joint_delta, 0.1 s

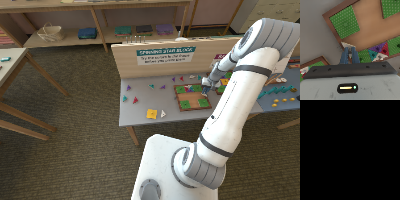R joints 11 42 104 0 34 -11, 582 -97 53, -1 0 -100, -1 100 0, 9. Torso joints 539. Base. Camera -9 168 736, 52 14 -84, 25 -97 0

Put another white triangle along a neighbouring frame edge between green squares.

R499510501502488498491 B500500500
